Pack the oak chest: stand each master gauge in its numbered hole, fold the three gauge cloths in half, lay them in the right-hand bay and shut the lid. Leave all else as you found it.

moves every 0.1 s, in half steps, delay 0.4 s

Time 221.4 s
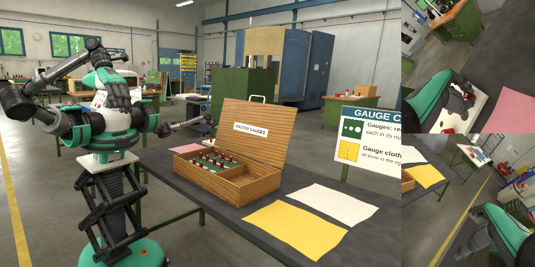C513 R431530465500600500575500434096t515488623i521606624m504606625r487607622l472604602e343529469 L539628699500600500401500484010t515469624i523446625m506441625r490460563l479460557e436601678

L500496500r500499497l500499498
L500494500t501489497m500507497l500499498
L500486500l500499498
L499480498e506500498
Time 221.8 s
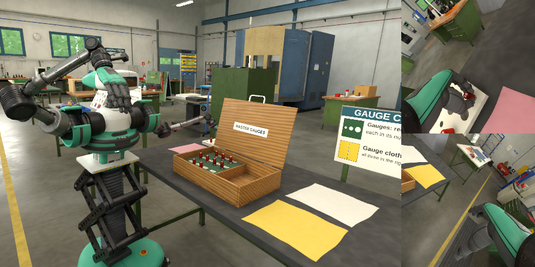C513 R431530465500600500575500434096t515488623i521606624m504606625r487607622l472604602e343529469 L539628699500600500401500484009t515468624i523446625m506441625r490460560l479460555e436601678

L499470498r500499499l500499499
L500460500
L498442497
L490424490500502500500r500498499
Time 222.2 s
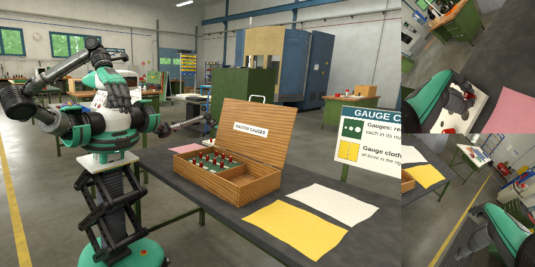C513 R431530465500600500575500434096t515488623i521606624m504606625r487607622l472604602e343529469 L539626699500600500401500484009t515468624i523447624m506441625r490459557l478459552e436601678

L473420475500508500500t500487496i499506498e499490506
L452432458500514500500t501485496m499508497e484504502
L436448444500520500500e469514499
L427460435498522501500m499509496e462518497
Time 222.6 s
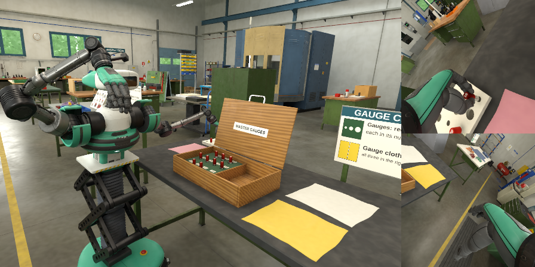C513 R431530465500600500575500434096t515488623i521606624m504606625r487607622l472604602e343529469 L539619698500600500401500484009t515468624i523447624m507441625r490458556l478458551e438599679

L424462432498524501500e461518495
L424464432498524501500e465516494
L424464432498524501500e471512495
L424466432498524501500e477514493
